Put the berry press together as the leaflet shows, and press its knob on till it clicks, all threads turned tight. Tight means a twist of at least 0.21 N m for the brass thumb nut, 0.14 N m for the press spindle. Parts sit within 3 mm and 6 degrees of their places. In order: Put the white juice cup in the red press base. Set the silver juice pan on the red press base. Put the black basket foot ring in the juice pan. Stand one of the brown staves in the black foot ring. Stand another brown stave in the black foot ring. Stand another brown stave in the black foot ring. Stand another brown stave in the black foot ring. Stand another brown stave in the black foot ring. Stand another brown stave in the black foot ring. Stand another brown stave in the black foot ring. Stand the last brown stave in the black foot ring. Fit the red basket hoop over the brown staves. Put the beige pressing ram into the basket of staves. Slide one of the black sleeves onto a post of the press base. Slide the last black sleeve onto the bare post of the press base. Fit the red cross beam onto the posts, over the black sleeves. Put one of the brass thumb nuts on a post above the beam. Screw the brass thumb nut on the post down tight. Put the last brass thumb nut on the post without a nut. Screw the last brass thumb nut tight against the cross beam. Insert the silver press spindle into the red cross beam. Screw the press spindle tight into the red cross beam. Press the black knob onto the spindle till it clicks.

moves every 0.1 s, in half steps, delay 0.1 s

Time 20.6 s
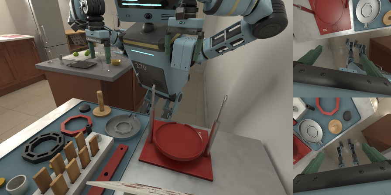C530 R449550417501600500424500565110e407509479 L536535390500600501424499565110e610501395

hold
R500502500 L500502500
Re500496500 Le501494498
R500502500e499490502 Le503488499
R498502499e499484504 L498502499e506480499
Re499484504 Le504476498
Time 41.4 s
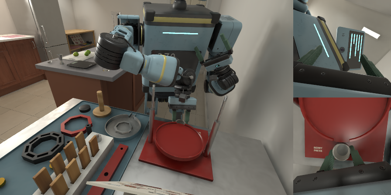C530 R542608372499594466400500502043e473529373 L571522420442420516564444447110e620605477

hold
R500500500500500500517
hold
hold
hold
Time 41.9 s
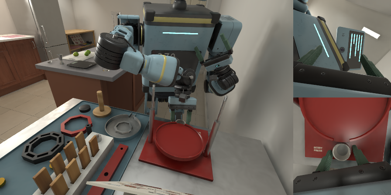C530 R543608372499594466400500502060e473529373 L571522420442420516564444447110e620605477

R500496500
R500468500
R497438501500498500534e489456502
R486432503504488501500e468446505
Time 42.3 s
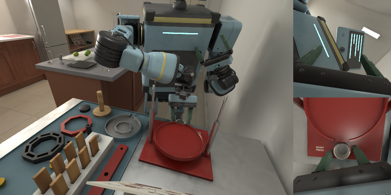C530 R542604372499594466400500502067e473527373 L571522420442420516564444447110e620605477

R472438502510476500500e446452509
R457456502514470500500
R447466503513468502500
R444476503512468503500
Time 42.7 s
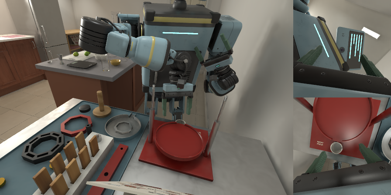C530 R535592373505596474401500484094e462517375 L571522420442420516564444447110e620605478

R443482502514468505500
R440488503514468505500
R437492503514468505500
R437498503513468506500e443490531
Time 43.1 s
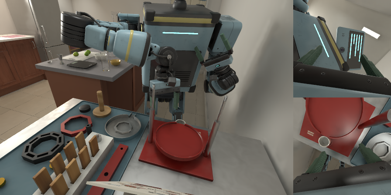C530 R522588373507599485408500460094e446514380 L571522420442420516564444447110e620605477

R436500502512468508500
R437502500512466508500
R437506500512466508500
R436508502510468510500
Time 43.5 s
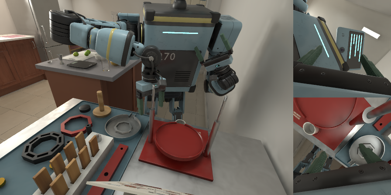C530 R510588374505600494419501441094e433513387 L571522420442420516564444447110e620605478

R436510502509468511500
R438514502509468511500
R437520500509468511500e476502520
R440524500508468513500e479502517
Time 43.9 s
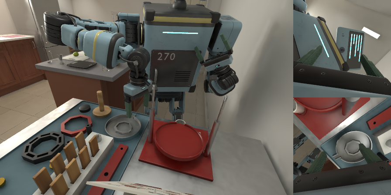C530 R494591374497600503439501421094e425515393 L571522420442420516564444447110e620605478

R442528499507468512500e484508513
R448538501507470512500e486512510
R457542499505476511500
R475540497501486506500
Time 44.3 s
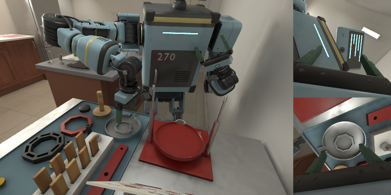C530 R482598374488599506459501409094e421516396 L571522420442420516564444447110e620605477

R490536500501494503500
R497520501
hold
hold
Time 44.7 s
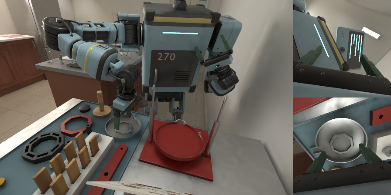C530 R479604374485599506463500407094e421519396 L571522420442420516564444447110e620605477

hold
R503522499
R503542499
R501544498
R501532498
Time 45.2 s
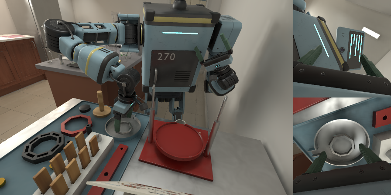C530 R480609374485599506463500407094e422522395 L571522420442420516564444447110e620605478

R500516500
hold
R500500500
R500500500500500500474
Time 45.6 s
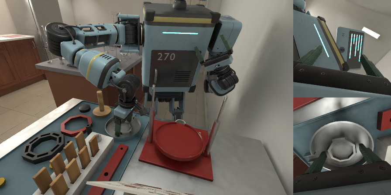C530 R480613374485599506463500407094e423524394 L571522420442420516564444447110e620605477

hold
hold
hold
R502494501
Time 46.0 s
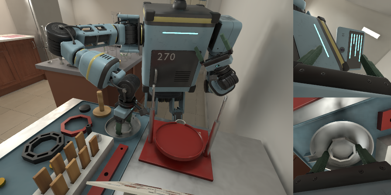C530 R480613374485599506463500407079e423524394 L571522420442420516564444447110e620605477

R506468502e500480500
R518440502e503466499
R540426508500498500500e518464488
R564428512500496500500e535466473
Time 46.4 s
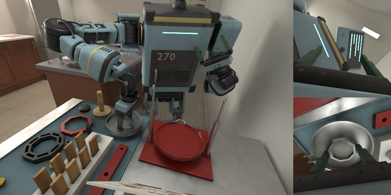C530 R483604374486599506463500407079e423520394 L571522420442420516564443447110e620605477

R578436517e550470462
R582442515500496500500e560470461
R587446514e569470460
R588448509500498500500e574470463
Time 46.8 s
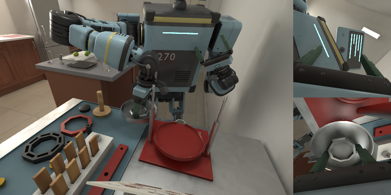C530 R500590378485599505466500406079e433513387 L571522420442420516564444447110e619605478

R589454500502496501500e578476464
R588452485e581474470
R584458470501498498500e577480475
R580462453499496497500e576486481
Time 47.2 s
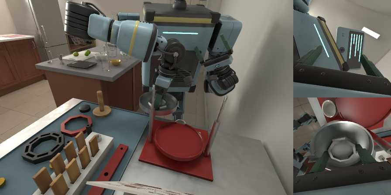C530 R519580376485599506467501405079e451507379 L571522420442420516564444447110e619605478

R572472438498496499500e572494484
R559480424e567500487
R540500413500496500500e554514488
R520514407e540522491
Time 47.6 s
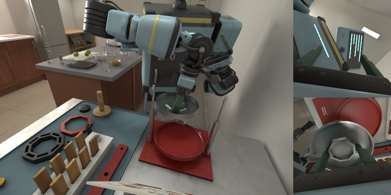C530 R533575364485599506469501405079e467506376 L571523420442420516564444447110e619605478

R502538416e527532492
R491552436498498499500e517534492
R492550463
R495540487
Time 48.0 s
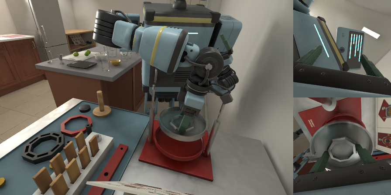C530 R535584346485599505472501404079e474512374 L571522420442420516564444447110e619605478

R497520498
hold
hold
hold
hold
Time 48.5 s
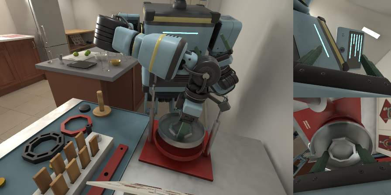C530 R535588345485599505472500404079e474515374 L571522420442420516564444447110e620605478

Re509476501
Re518454505
Re522448507
Re525450510
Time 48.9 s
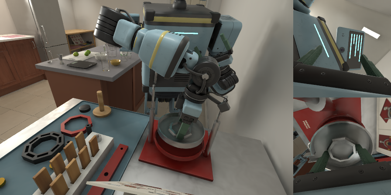C530 R535588345485599505472500404079e476510374 L571522420442420516564444447110e620605478

Re528454509
Re528454512
Re533458513
Re535456516
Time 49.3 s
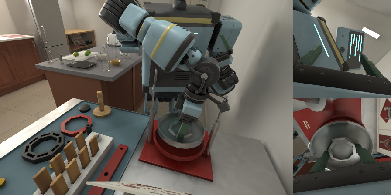C530 R534588345485599505472501404079e482500376 L571523420442420516564444447110e619605478

hold
hold
hold
hold
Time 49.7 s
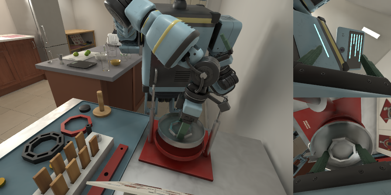C530 R535588345485599505472501404079e486495379 L571522420442420516564444447110e619605478

hold
R502514501
R502530501e498530489
R500536500e490542486
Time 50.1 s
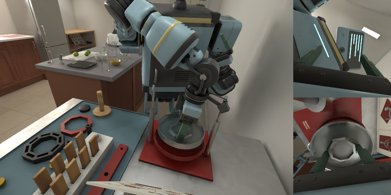C530 R535589345485599505472500404079e486496378 L571522420442420516564444447110e620605478

R500532500e489540488
R500526500e492532490
R501520503e496524492
R500510500
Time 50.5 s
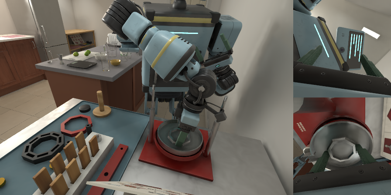C530 R535597345485599505472501404079e484504376 L571523420442420516564444447110e619605478

R500502500
hold
hold
R500500500500500500510
hold
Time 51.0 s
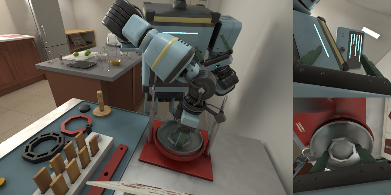C530 R535598345485599505472501404079e484505375 L571522420442420516564444447110e620605478

hold
hold
R500482500
R499448502
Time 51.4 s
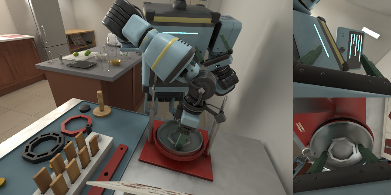C530 R535598345485599505472501404089e484506375 L571522420442420516564444447110e619605478

R486418503500496500500
R467406506500490500500e458438519
R448412513500486500460e443436524
R428422516500484500460e428444528
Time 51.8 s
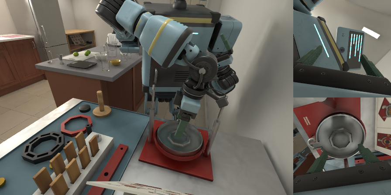C530 R531583346485599504475500403089e478496378 L571522420442420516564444447110e620605478

R415438517502482501466
R406446513502482501500
R399466513502484501500e410480536
R395478508499484502500e409492537
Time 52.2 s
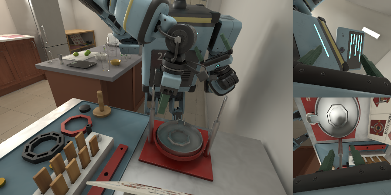C530 R513568349484599502488500401046e459486384 L571522420442420516564444447110e620605478

R393494504501482503500e405520532
R392508502502484501500
R391518496500484500500e409540537
R394524495499482502500e416548537
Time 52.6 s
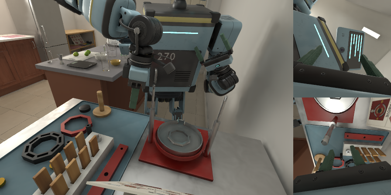C530 R493565350484599500500500400046e438489392 L571522421442420516564444447110e620605478

R397528495501484503500e428546538
R398528493502484501500e433552541
R395530494500484500500
R394532493499484502500
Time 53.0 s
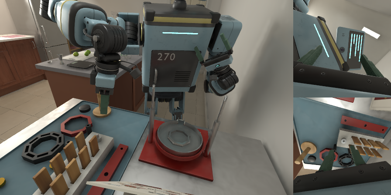C530 R467571349484599498514501401046e421500401 L571522421442420516564443447110e620605477

R396534492499482502500
R399534492500482500500e458544544
R398534493500484500500
R398538493501484503500
